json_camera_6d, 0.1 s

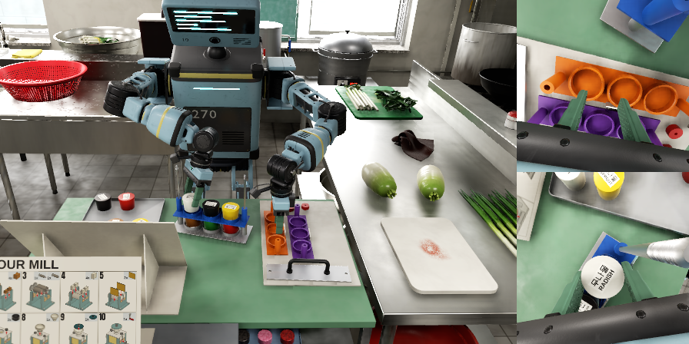R -219 88 1443, -27 91 32, -53 -42 74, 55. L 65 170 1420, -3 87 48, -3 -48 87, 46. Base. Camera 1733, 3 -88 -47
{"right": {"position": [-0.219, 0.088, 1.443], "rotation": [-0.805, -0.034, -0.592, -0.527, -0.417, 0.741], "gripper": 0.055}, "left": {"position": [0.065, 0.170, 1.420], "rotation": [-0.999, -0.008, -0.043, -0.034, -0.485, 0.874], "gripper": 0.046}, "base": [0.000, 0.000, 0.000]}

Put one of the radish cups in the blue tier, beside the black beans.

{"right": {"position": [-0.219, 0.089, 1.444], "rotation": [-0.805, -0.034, -0.592, -0.527, -0.416, 0.741], "gripper": 0.048}, "left": {"position": [0.065, 0.170, 1.420], "rotation": [-0.999, -0.008, -0.043, -0.034, -0.485, 0.874], "gripper": 0.046}, "base": [0.000, 0.000, 0.000]}
